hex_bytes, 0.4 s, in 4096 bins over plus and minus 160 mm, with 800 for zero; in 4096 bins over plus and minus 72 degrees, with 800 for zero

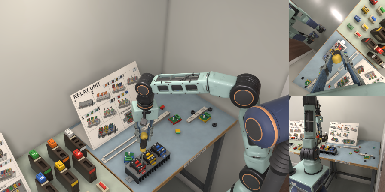R 38 1111 1026, 1 100 1, -98 1 -21, 31. Base. Camera 1382, 2 65 76, 100 -4 0

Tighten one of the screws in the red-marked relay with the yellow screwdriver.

82D7EC80180880BD04D71800800800
